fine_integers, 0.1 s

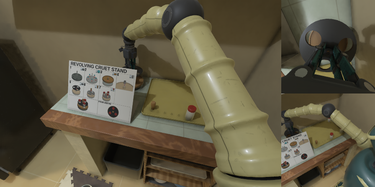R 971 -44 145, 0 0 -100, 61 -79 0, 25. Base. Camera 135 -11 596, 76 -10 -64, -12 -99 0
97103,-4437,14508,-29691,-10171,-17,2481,0,0,0

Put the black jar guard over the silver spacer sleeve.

97115,-4555,14075,-29686,-10192,-4,1461,-4,1,-4
